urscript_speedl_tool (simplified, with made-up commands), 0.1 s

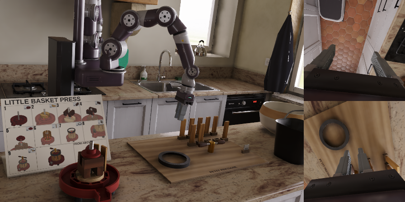R 173 436 1398, -15 99 -8, -36 3 93, 22. L -355 270 2092, 0 100 0, -50 0 87, 94. Base. Camera 623, 2 26 97, 100 -10 0

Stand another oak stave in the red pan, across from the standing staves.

right: speedl(in_tool([-0.218, 0.080, -0.037, 0.00, 0.05, -0.22]), a=5)
right: rq_move(196)
left: speedl(in_tool([-0.004, 0.002, 0.001, 0.00, 0.00, 0.00]), a=5)
left: rq_move(0)
set_base([0.000, 0.000, 0.00])
